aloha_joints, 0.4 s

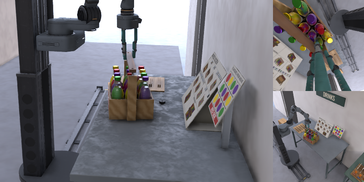R joints -4 48 18 113 -12 58 17, 455 -200 250, 3 4 -100, -98 -19 -3, 44. Torso joints 800. Base. Camera 681 -1989 660, -9 95 -31, 99 11 3
[-0.070, 0.840, 0.316, 1.973, -0.206, 1.008, 0.297, 0.34, 0.800, 0.000, 0.000, 0.000]

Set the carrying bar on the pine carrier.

[-0.091, 0.862, 0.330, 2.006, -0.196, 0.923, 0.327, 0.27, 0.800, 0.000, 0.000, 0.000]
